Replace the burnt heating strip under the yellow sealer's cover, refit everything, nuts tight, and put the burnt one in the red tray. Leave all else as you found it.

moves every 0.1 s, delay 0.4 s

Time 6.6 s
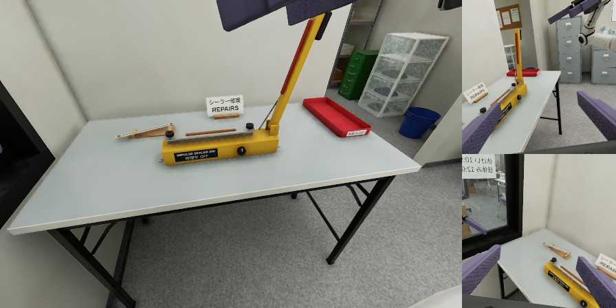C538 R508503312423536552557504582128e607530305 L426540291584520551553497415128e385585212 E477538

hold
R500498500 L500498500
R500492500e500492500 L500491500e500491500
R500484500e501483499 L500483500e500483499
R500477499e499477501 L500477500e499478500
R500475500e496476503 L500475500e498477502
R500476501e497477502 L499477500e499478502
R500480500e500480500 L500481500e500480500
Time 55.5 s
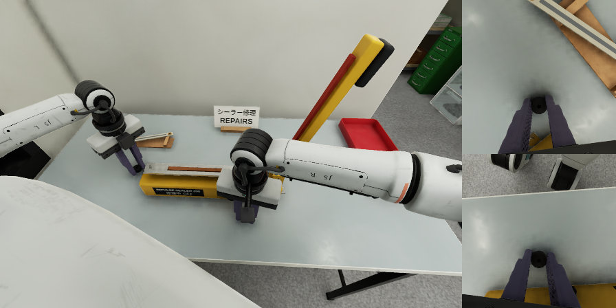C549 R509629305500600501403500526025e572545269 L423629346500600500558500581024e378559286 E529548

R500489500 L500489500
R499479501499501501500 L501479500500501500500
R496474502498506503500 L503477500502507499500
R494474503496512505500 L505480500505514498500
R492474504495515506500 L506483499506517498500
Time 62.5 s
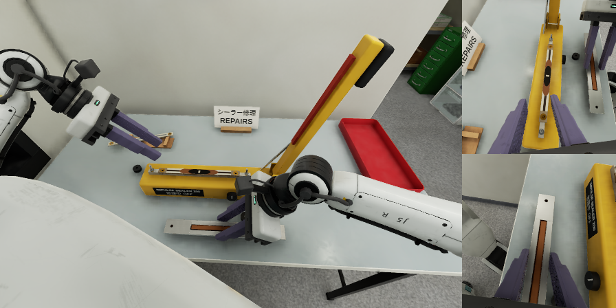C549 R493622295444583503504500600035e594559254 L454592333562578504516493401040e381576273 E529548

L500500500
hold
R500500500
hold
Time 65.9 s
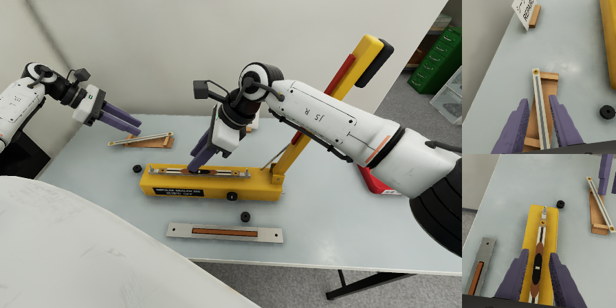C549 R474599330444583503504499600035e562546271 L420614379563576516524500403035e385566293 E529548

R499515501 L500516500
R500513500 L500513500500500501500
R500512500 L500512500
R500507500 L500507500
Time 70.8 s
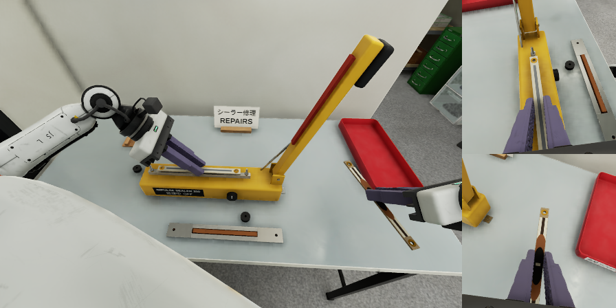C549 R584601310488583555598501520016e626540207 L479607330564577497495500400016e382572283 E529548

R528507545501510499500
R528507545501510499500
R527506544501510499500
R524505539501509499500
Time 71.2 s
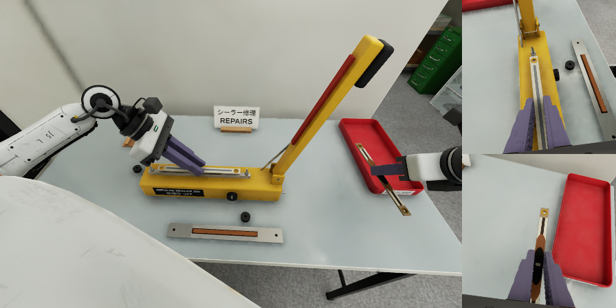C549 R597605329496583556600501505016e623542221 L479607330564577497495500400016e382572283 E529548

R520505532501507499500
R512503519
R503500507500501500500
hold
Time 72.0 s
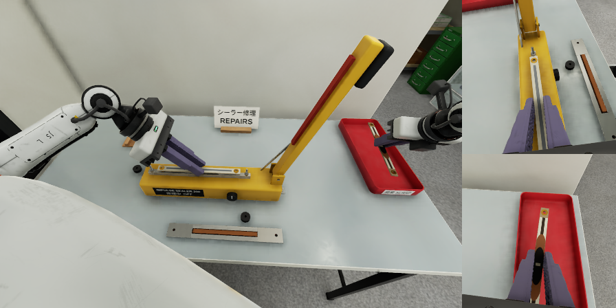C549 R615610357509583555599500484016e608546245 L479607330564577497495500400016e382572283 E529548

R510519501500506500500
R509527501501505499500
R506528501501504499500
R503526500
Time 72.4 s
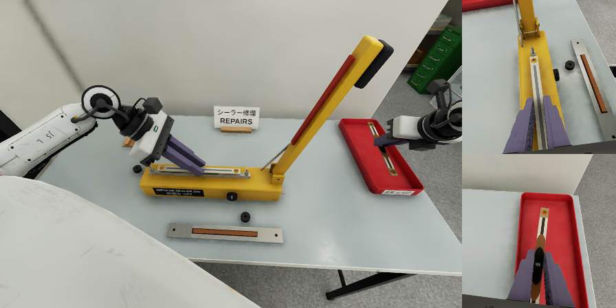C549 R615610357509583555599500484016e608546245 L479607330564577497495500400016e382572283 E529548

R502520500
R500515500
R500510501500500500516
R500506500
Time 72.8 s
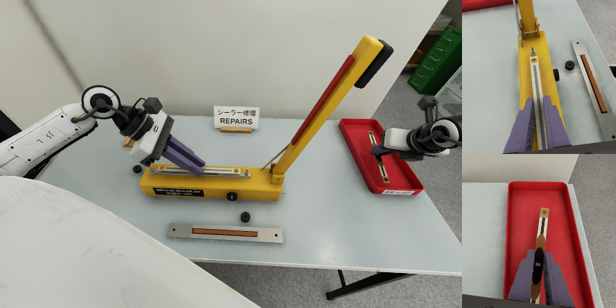C549 R619621358514582555597500476016e606551247 L479607330564577497495500400016e382572283 E529548

R500502500
hold
hold
hold
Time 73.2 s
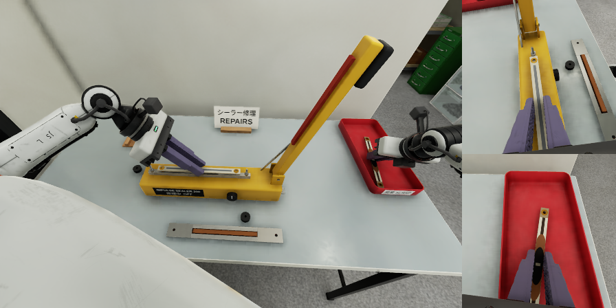C549 R619628358514582555597500476016e604554248 L479607330564577497495500400016e382572283 E529548

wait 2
L499501500
L499503500
L500505500
L500505500
L500505500
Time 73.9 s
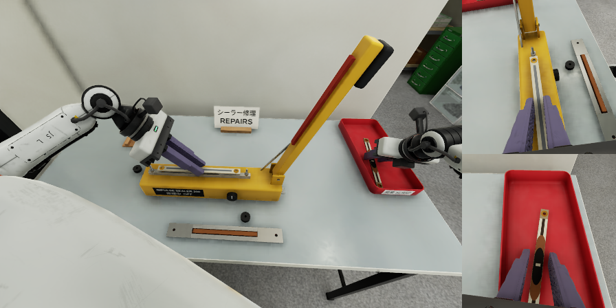C549 R619628358514582555597500476032e604554248 L479607330564577497495500400016e382572283 E529548

L500506500
hold
L500500500
hold
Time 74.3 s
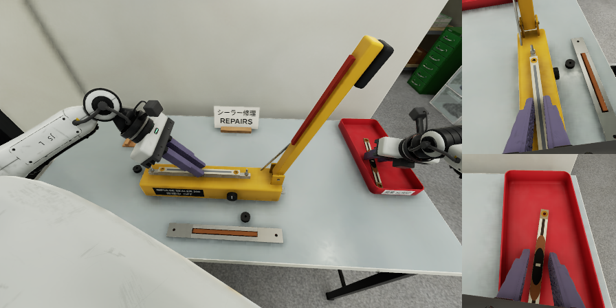C549 R619628358514582555597500476032e604554248 L479609330564577497495500400016e382573282 E529548

hold
hold
L500500500500500500516
hold
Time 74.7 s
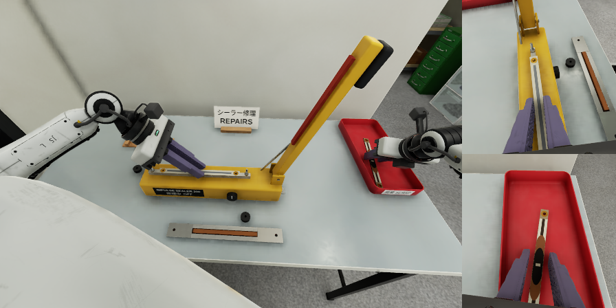C549 R619628358514582555597500476032e604554248 L479610330564577497495500400016e382573282 E529548

hold
hold
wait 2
R500494500 L500494500
R500485500 L500483500
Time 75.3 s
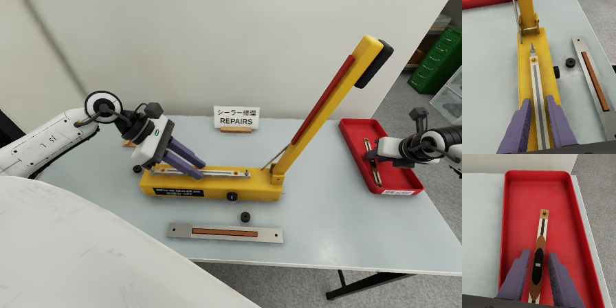C549 R619628358514582555597500476032e604554248 L479610330564577497495500400032e382573282 E529548

R500473499 L498474500500499500508
R499462498 L495469501499498501500
R492460492500497500520 L491474503498494502500
R480469480499492500500 L488486505496489504500
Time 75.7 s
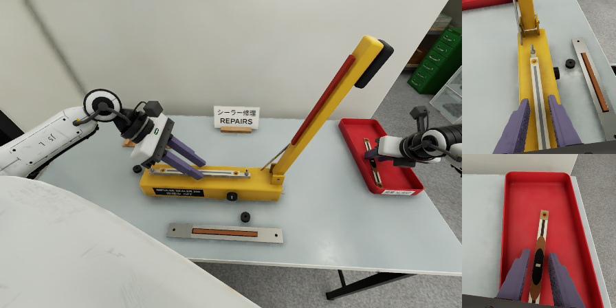C549 R619626358514582555597500476032e604554248 L479608330564577497495500400032e382573282 E529548

R470481470499488500500e523488472 L485496505494485505500
R464492466500486501500e522491468 L483500507494484505500
R461498464500486501500 L481502507495484505500
R461500462499486501500 L481502507495484506500
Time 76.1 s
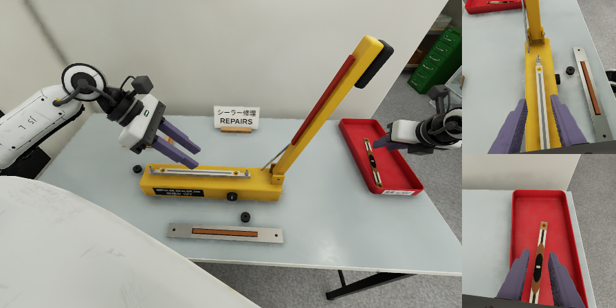C549 R616610355512582556598500479032e609547244 L476597331562578500502498400040e381568285 E529548

R461499462499485500500 L481502507494483506500
R461499463499485500500 L480502507494483506500
R460500463499485501500 L480502506494484506500
R460500462499485501500 L480502507495484506500
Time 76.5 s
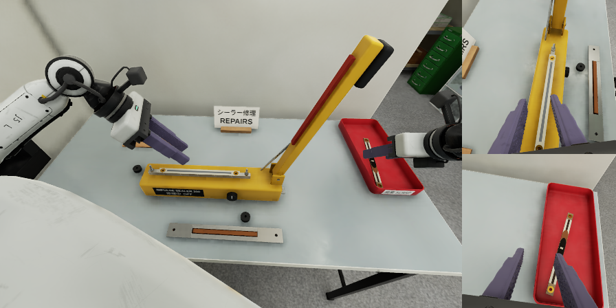C549 R601606340501582557600500499052e618543231 L469596334555583507527491404040e379567282 E529548

R461500462500485501500 L481503506495484506500
R461499462500485501500e505496482 L481502506494484506500
R460499463499485500500 L480502506494484505500
R459499464499485500500 L480502506495484505500
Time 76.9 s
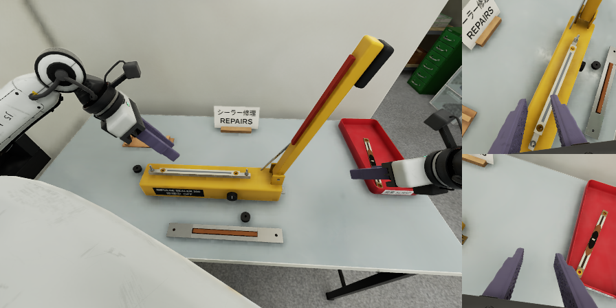C549 R584605324489582555598500521052e623543220 L460597337545588512551486415040e378566281 E529548

R457500467499484501500 L480502506495484506500
R456501472499484501500 L480501505494484506500
R457503478500484500500 L480502505494484506500
R461503485500484500500 L480502506494484506500
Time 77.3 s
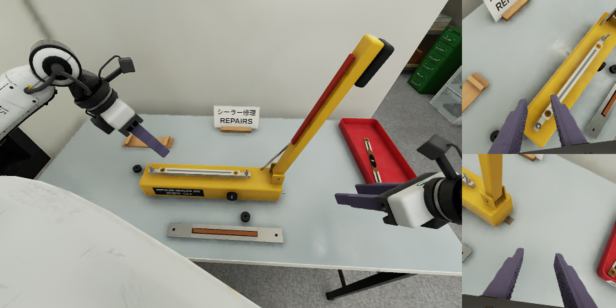C549 R567604307477582552591499542052e625541212 L451598340535593514571484432040e378564282 E529548

R465502490499483500500e495498520 L480502505494483506500
R467503493499482500500 L481501505495484506500
R467503495500482501500 L481502505495484506500
R466504497500482501500 L481501505494484505500
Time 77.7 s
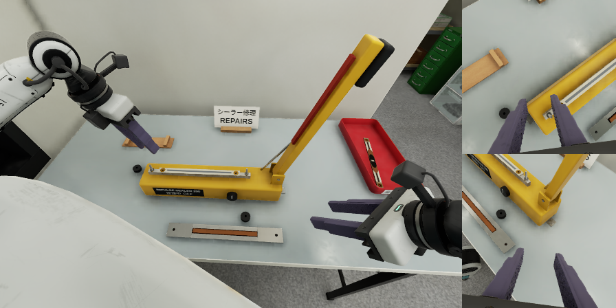C549 R548605296465582545578499562052e625543212 L442599342523596513587486453040e377560283 E529548

R465504500500482500500 L481502504494484505500
R464505501500482500500 L482504503495484506500
R465505502500483500500 L484506503495484506500
R466505503500483500500 L486509503495486505500
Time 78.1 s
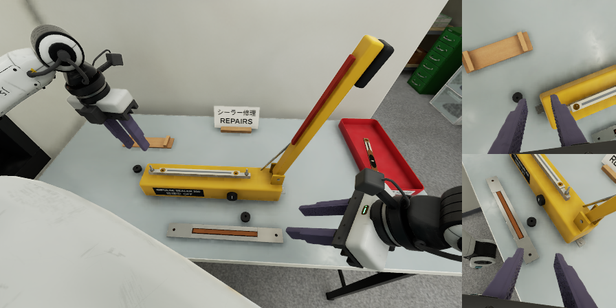C549 R535606293456583535562500579052e622543222 L435599344513599510596490474040e377556286 E529548

R465505503500482500500 L488520503496490503500
R465505502500482500500 L492536502
R466507502500484500500e475504528 L495543501
R466510503500487500500 L498538500e499502497
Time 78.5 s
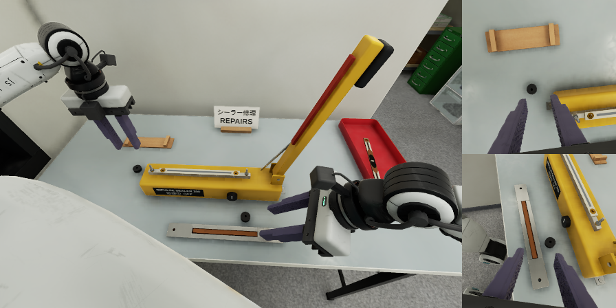C549 R520608294448583522538500592052e615546235 L427601346503600503600497499040e376551289 E529548

R469513502501491500500 L500525500e499498499
R474516501 L500510501
R483513501
R493506501 L501500500
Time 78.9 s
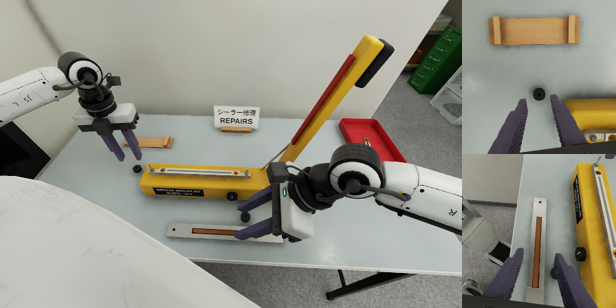C549 R502611295444583505510500599052e604548249 L423617346500600499600500508040e376551288 E529548

hold
hold
hold
R500509500
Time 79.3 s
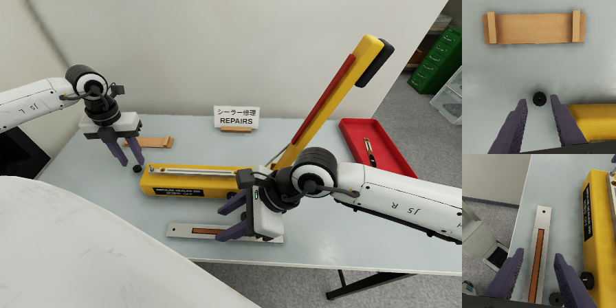C549 R493616295444583503504500600052e595552256 L423621347500600500600500508040e376550288 E529548

R500518500499501501500
R500519500
R500516500
R500513500
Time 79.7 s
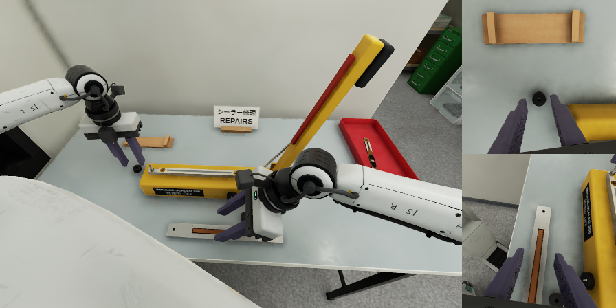C549 R493617296444583503505499600052e595552256 L423621347500600500600500508040e376551288 E529548

R500511500
R500507500
hold
hold
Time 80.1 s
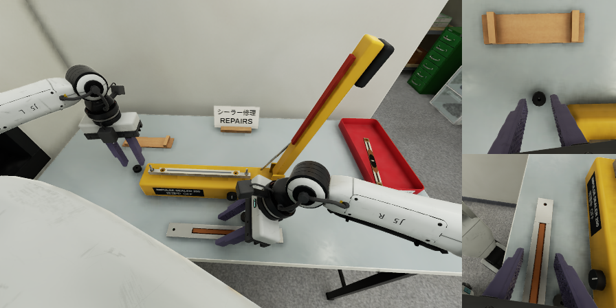C549 R493624295443582503505500600052e594557255 L423621347500600500600500508040e376551288 E529548

R500499500500500499460
R500499500500500499460
R500500500500500500460
hold
R500500500500500500460
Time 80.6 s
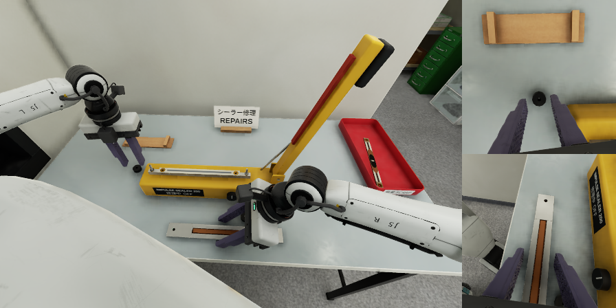C549 R493627295443582503506500600052e594559255 L423621347500600500600500508040e376551288 E529548

R500500500500500500490
R500500500500500500490
R500500500500500500490
hold
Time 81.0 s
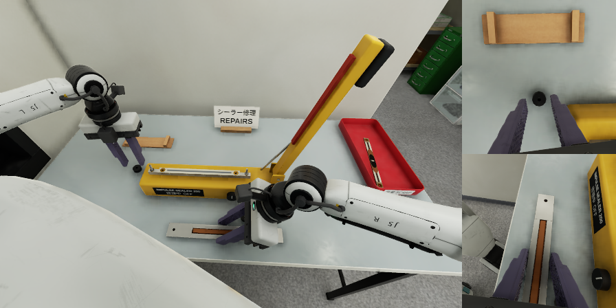C549 R493627295443582503506500600035e594558255 L423621347500600500600500508040e376551288 E529548

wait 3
R500490500
R499479501
R496468508
R492461515
R489458521
R488459524
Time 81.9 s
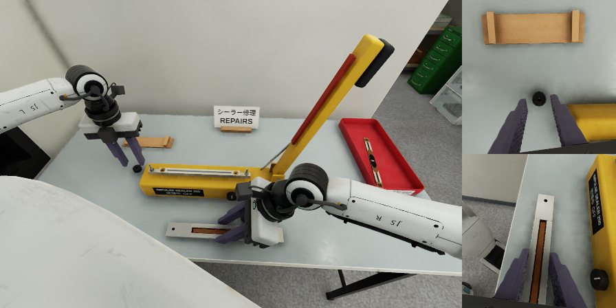C549 R492624295444582503505500600035e594557255 L423621347500600500600500508040e376551288 E529548

R485464529
R482472535
R479484540
R478493542
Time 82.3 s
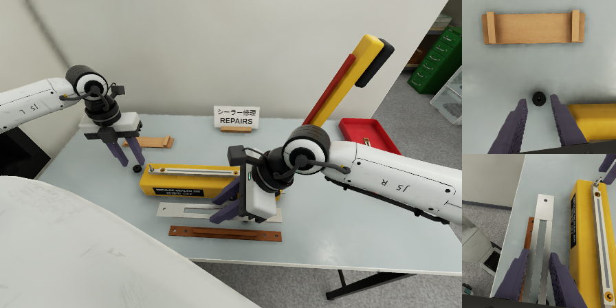C549 R489608303444583502505501600035e591550260 L423621347500600500600500508040e376551288 E529548

R480498540
R483502534
R490508521501500500500
R496512509
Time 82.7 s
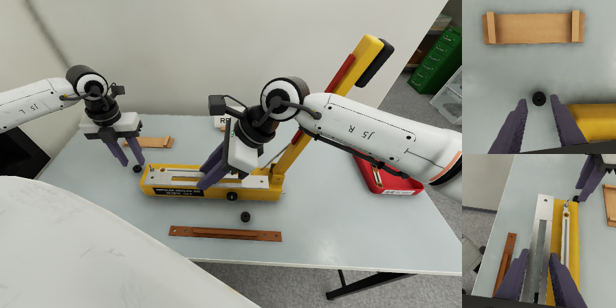C549 R482598316444583502505501600035e578544267 L423621347500600500600500508040e376551288 E529548

R500509503
hold
hold
hold
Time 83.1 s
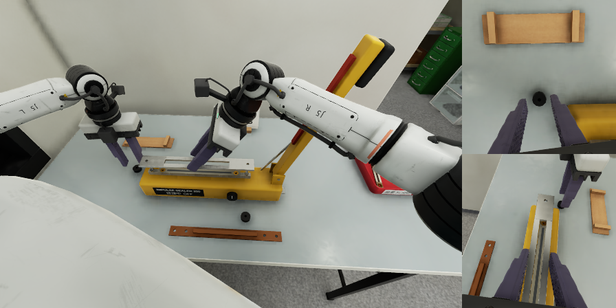C549 R475599330444583502504501600035e562544272 L423621347500600500600500508040e376551288 E529548

R504495490 L495494498503506498500
R507491478 L489488495506512495500
R511493463 L485485492507514493500
R515497453 L485485493507515493500
R519500449 L487486492507516494500
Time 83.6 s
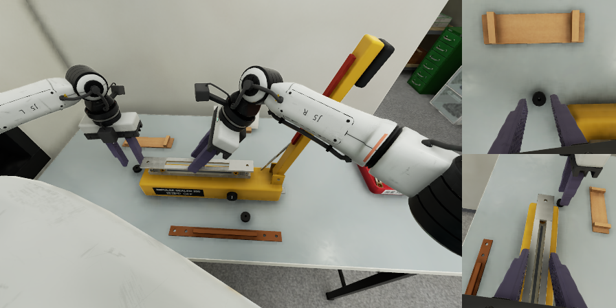C549 R474601330443582502505501600035e561545272 L423621347500600500600500508040e376551288 E529548

R522500450 L490488489507516494490
R529500456e541496478 L493490486507515494500
R537501463e541497474 L496492484507515494500
R545501473e541502469 L500495480507516494500
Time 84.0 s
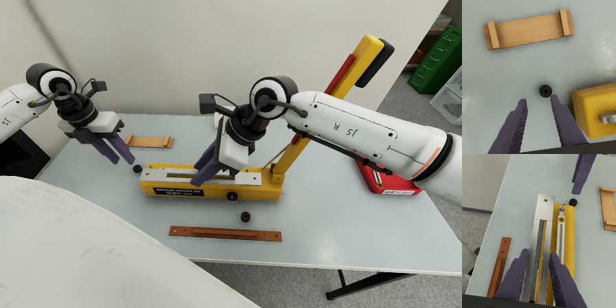C549 R479598316444582503505500600035e577544268 L418615344511599509599490487040e375565274 E529548

R550502481e540503465 L503498477507516493500
R552502487e537501463 L505500475506516493500
R553502491e533500462 L506501475506516493500
R554502492 L506501474507516493500
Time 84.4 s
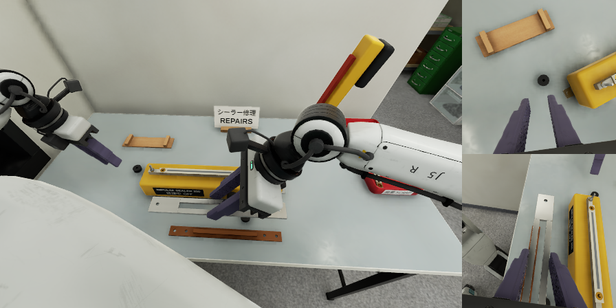C549 R492598297443582503505500600035e595543258 L414610338524596516592484463030e376573261 E529548

R554502492 L507501474507516493500
R553502491 L509501475507516493500
R552502492500500500500 L510501477507515493500
R546502493 L512501478506515493500
